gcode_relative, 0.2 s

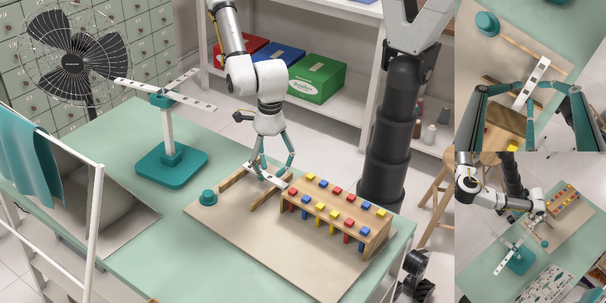R 480 -94 51, 0 0 -100, -100 -9 0, 40, tips 0 -27 200, 23 13 200, -23 13 199. Base. Camera 1234 598 907, -52 -60 -61, -74 67 -2

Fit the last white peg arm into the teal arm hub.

G91 G1 X0.2 Y-0.2 Z-1.3 A0.0 B0.0 C0.0 S40.5
